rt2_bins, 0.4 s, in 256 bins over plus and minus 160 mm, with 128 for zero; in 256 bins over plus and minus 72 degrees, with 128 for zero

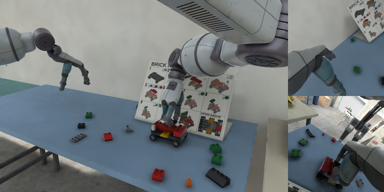R 587 -121 77, 1 0 -100, -100 -4 -1, 14, tips 25 34 134, 26 80 136, 8 56 78. L 558 403 164, -1 1 -100, -99 10 1, 119, tips 21 14 152, 30 -130 154, 6 -130 154. Base. Camera -119 -468 447, 79 53 -31, 56 -83 -1

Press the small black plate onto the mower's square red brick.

0 128 126 121 126 130 130 255 128 128 128 128 128 128 128 128 128 128 128 128 128 128 128 0 128 128 128 128 128 128 128 128 128 128 128 128
